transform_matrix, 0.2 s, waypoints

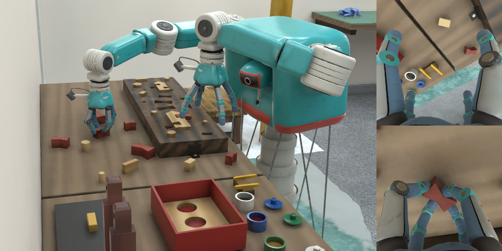R 615 -74 28, 0 -1 -100, -91 -42 1, 40, tips 0 -26 122, 12 0 123, 0 27 122, -10 0 122. L 418 282 183, 0 0 -100, 0 -100 0, 126, tips 0 73 123, 73 0 123, 0 -73 123, -73 0 123. Base. Camera 938 1355 599, -37 -86 -36, -92 39 3
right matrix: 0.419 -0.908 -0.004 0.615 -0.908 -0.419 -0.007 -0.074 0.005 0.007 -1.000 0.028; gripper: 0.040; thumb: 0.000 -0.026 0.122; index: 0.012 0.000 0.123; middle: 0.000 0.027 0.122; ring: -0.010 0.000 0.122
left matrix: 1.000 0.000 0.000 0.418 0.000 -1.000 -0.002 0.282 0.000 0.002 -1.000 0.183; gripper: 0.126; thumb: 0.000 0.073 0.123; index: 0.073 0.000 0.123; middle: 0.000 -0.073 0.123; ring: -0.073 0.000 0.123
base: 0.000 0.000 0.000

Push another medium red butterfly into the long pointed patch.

right matrix: 0.419 -0.908 -0.004 0.615 -0.908 -0.419 -0.007 -0.075 0.005 0.007 -1.000 0.038; gripper: 0.025; thumb: 0.000 -0.002 0.111; index: -0.021 0.000 0.096; middle: 0.000 -0.006 0.104; ring: 0.021 0.000 0.098
left matrix: 1.000 0.000 -0.001 0.417 0.000 -1.000 -0.002 0.282 -0.001 0.002 -1.000 0.183
